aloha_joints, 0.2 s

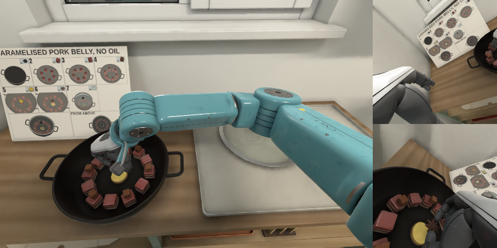R joints 93 23 -80 107 56 -69 41, 536 20 50, 0 0 -100, 72 69 0, 14, tips 17 27 107, 18 66 108, 6 45 63. L joints 82 70 -12 134 89 -115 51, 410 330 264, 0 0 -100, -100 0 0, 96, tips 15 12 123, 21 -106 124, 4 -106 125. Torso joints 149. Base. Head -26 42. Camera 218 -36 437, 67 -32 -66, -43 -90 0
[1.435, 1.226, -0.209, 2.339, 1.562, -2.009, 0.885, 1.00, 0.015, 0.012, 0.123, 0.021, -0.106, 0.124, 0.004, -0.106, 0.125, 1.620, 0.401, -1.392, 1.861, 0.973, -1.208, 0.711, 0.14, 0.017, 0.027, 0.107, 0.018, 0.066, 0.108, 0.006, 0.045, 0.063, 0.149, 0.000, 0.000, 0.000, -0.447, 0.725]

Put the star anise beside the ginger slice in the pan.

[1.435, 1.226, -0.208, 2.339, 1.562, -2.009, 0.885, 1.00, 0.015, 0.012, 0.123, 0.021, -0.106, 0.124, 0.004, -0.106, 0.125, 1.571, 0.402, -1.417, 1.850, 0.917, -1.172, 0.712, 0.00, 0.017, 0.031, 0.104, 0.019, 0.060, 0.106, 0.006, 0.045, 0.063, 0.149, 0.000, 0.000, 0.000, -0.444, 0.726]
